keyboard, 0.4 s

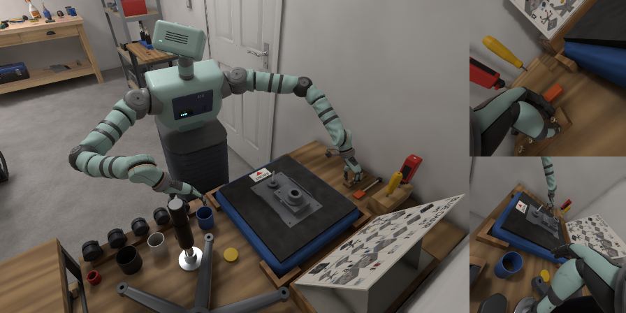R -186 646 543, 0 100 0, 100 0 7, 81, tips 8 -16 101, 20 101 99, 3 104 102. L 491 809 793, 1 100 0, -62 0 78, 18, tips 13 -24 105, 20 -54 106, 5 -54 105. Base. Camera 839, -2 64 77, 100 3 0

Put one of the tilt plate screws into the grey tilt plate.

L> a1 r1 s1
